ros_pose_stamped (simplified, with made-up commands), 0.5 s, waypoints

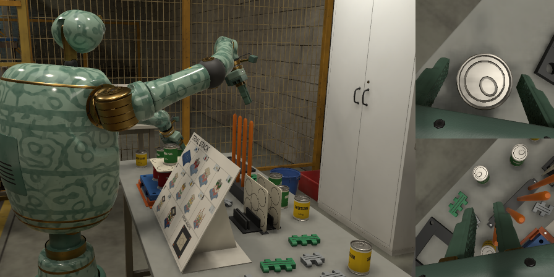R 635 -226 357, 21 -37 -90, -87 -48 -1, 22. L 727 251 51, 56 -1 -83, -1 -100 0, 82. Base. Camera -536 -1136 563, 70 67 -23, 69 -72 1
right_pose: {position: {x: 0.6352, y: -0.2263, z: 0.3567}, orientation: {x: 0.840, y: -0.496, z: 0.189, w: 0.108}}
right_gripper: {position: 0.0218}
left_pose: {position: {x: 0.7269, y: 0.2513, z: 0.0509}, orientation: {x: 0.956, y: -0.007, z: 0.292, w: 0.001}}
left_gripper: {position: 0.0821}
base: {forward: 0.0000, left: 0.0000, turn_left: 0.000}

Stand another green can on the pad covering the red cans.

right_pose: {position: {x: 0.6350, y: -0.2264, z: 0.3567}, orientation: {x: 0.840, y: -0.496, z: 0.189, w: 0.108}}
left_pose: {position: {x: 0.7271, y: 0.2514, z: 0.0468}, orientation: {x: 0.957, y: -0.008, z: 0.291, w: 0.000}}
base: {forward: 0.0002, left: 0.0000, turn_left: 0.000}
